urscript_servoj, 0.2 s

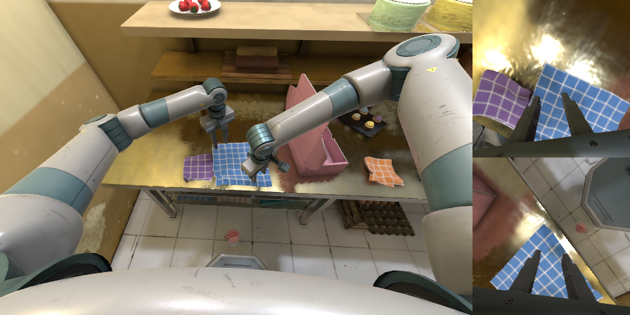R joints 95 17 -123 121 69 -68 66, 479 -67 68, 15 -7 -99, -68 71 -15, 43. L joints 65 24 -73 90 -113 97 102, 629 101 76, -1 1 -100, 64 -77 -1, 43. Torso joints 780. Base. Head 3 54. Camera 129 4 675, 58 3 -81, 5 -100 0
servoj([1.6574, 0.2945, -2.1397, 2.1201, 1.2023, -1.1810, 1.1531]) # right
rq_move(170) # right
servoj([1.1384, 0.4110, -1.2736, 1.5745, -1.9673, 1.6860, 1.7775]) # left
rq_move(170) # left
set_torso([0.780])
set_base([0.000, 0.000, 0.0000])
set_head([0.0499, 0.9482])

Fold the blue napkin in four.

servoj([1.6128, 0.2922, -2.1011, 2.1167, 1.1437, -1.2017, 1.3616]) # right
rq_move(169) # right
servoj([1.1539, 0.3630, -1.3022, 1.5063, -1.9732, 1.6501, 1.6023]) # left
rq_move(169) # left
set_torso([0.779])
set_base([0.000, 0.000, 0.0001])
